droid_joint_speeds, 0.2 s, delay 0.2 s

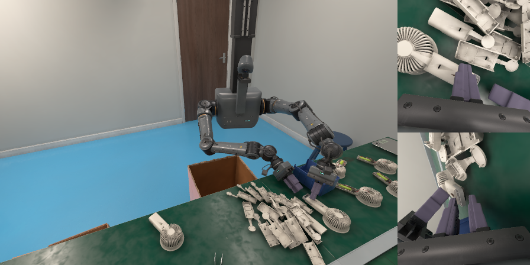R joints 67 4 -62 74 -23 -47 -18, 713 146 783, 81 42 -40, -36 -18 -91, 20. L joints 110 9 -134 34 -42 50 -84, 781 177 804, 35 -34 -87, -70 -71 0, 0. Torso joints 85. Base. Camera 1348 -307 1452, -87 1 -48, 2 100 -3

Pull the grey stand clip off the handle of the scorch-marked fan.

[0.00, 0.00, 0.00, 0.00, 0.00, 0.00, 0.00, 0.79, 0.00, 0.00, 0.00, -0.01, 0.00, 0.00, 0.00, 1.00, 0.000, 0.000, 0.000, 0.00]
